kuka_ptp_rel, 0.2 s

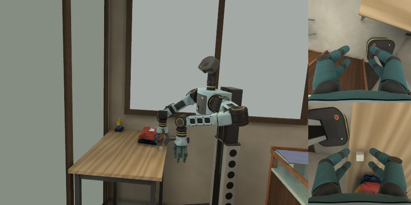R joints 49 28 -70 110 55 -100 77, 383 -61 861, 0 0 -100, 100 -8 0, 43, tips 18 -30 131, 19 30 131, -19 30 131, -19 -30 131. L joints 103 90 -117 125 -98 78 -54, 358 358 917, 1 0 -100, 0 -100 0, 45, tips 18 30 131, 19 -31 131, -19 -31 131, -19 31 131. Torso joints 720. Base. Camera 729 1626 1450, -16 -97 -16, -99 15 4

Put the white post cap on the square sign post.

R: PTP_REL {A1 -0.49, A2 0.08, A3 -0.37, A4 -0.32, A5 -0.60, A6 0.68, A7 -0.19}
R: GRIP(43.3)
L: GRIP(44.6)
